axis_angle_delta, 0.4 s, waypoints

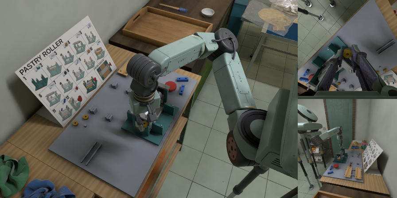R 561 51 185, 1 0 -100, 67 74 1, 21. Camera 345 428 845, 29 -56 -77, -88 -47 0

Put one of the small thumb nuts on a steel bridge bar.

position: 1.3 -3.4 1.9; rotation: -0.01 0.00 1.00 30.4; gripper: 1.5
